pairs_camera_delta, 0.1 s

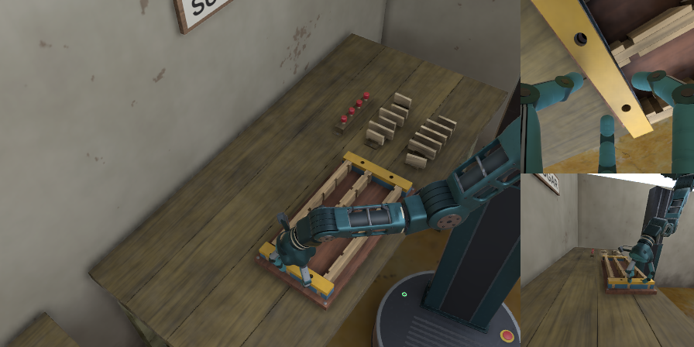R 99 251 1328, 10 61 79, 98 6 -17, 62, tips 0 -39 153, 34 20 153, -34 20 153. Base. Camera 1260, -7 -64 -77

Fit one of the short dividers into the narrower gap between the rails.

position x=-1 y=-7 z=-8 rotation rx=+0.0 ry=+0.1 rz=-0.1 grip=-1 thumb thumb_x=+0 thumb_y=+0 thumb_z=+0 index index_x=+1 index_y=+0 index_z=+0 middle middle_x=+0 middle_y=+0 middle_z=+0
